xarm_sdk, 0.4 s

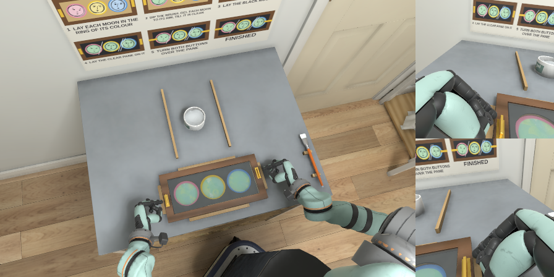R 323 -307 42, 70 29 -65, 39 -92 1, 0, tips 18 37 68, 15 38 104, 5 37 62. L 507 -15 56, -12 -76 -64, -99 14 1, 0, tips 18 -37 67, 15 -40 104, 6 -36 62. Base. Camera 348 51 980, 18 -32 -93, -78 -62 6
right.set_servo_cartesian([322.7, -306.6, 41.7, 179.3, -49.6, 23.2])
right.set_gripper_position(0)
right.move_thumb(17.7, 36.8, 67.7)
right.move_index(14.9, 38.5, 104.0)
right.move_middle(4.7, 36.8, 62.3)
left.set_servo_cartesian([506.9, -15.0, 56.4, 179.1, -50.3, -97.6])
left.set_gripper_position(0)
left.move_thumb(17.8, -37.1, 67.5)
left.move_index(14.5, -39.5, 104.4)
left.move_middle(5.6, -36.2, 62.2)
base.move(0.0, 0.0, 0.0)

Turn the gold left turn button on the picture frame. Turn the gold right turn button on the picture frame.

right.set_servo_cartesian([323.3, -306.6, 26.5, 179.4, -49.5, 23.2])
right.move_thumb(17.8, 36.9, 68.3)
right.move_index(14.7, 39.6, 104.4)
right.move_middle(4.7, 36.8, 62.2)
left.set_servo_cartesian([508.0, -16.4, 28.7, 179.6, -50.1, -97.1])
left.move_thumb(17.7, -37.1, 67.4)
left.move_index(14.3, -39.9, 104.8)
left.move_middle(5.6, -36.2, 62.1)
base.move(-0.2, 0.0, 0.0)
